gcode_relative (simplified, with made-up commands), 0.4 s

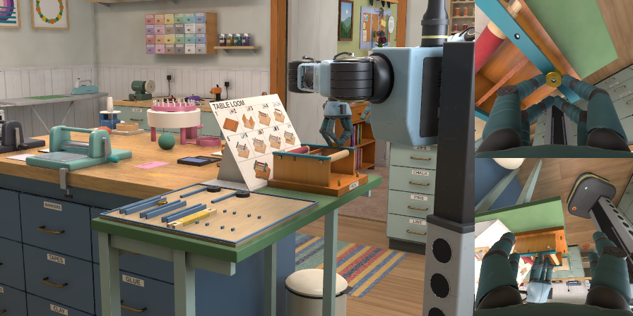R 522 -262 188, -14 46 -88, -95 -30 0, 112, tips 19 -66 131, 19 66 131, -19 66 131, -19 -66 131. L 506 -62 129, -8 2 -100, -17 -98 0, 18, tips 19 17 130, 19 -18 131, -19 -5 127, -19 5 127. Base. Camera -1029 1111 435, 87 -46 -18, -47 -89 0

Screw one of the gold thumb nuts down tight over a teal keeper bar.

T2 G91 G1 X0.6 Y4.3 Z0.0 A-0.2 B-0.4 C-13.2 S3.5
